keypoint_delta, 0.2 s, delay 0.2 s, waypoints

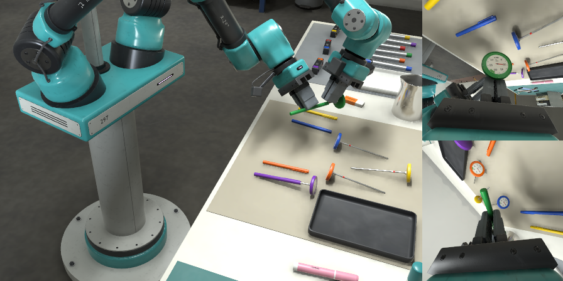R 248 628 1006, 53 68 -50, -31 71 63, 8. L 306 619 1026, -41 89 -22, 46 -1 -89, 3. Camera 750, 0 59 80, 100 -1 0

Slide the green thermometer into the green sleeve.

R500500500499505506504494496 L495500497498500505502500497
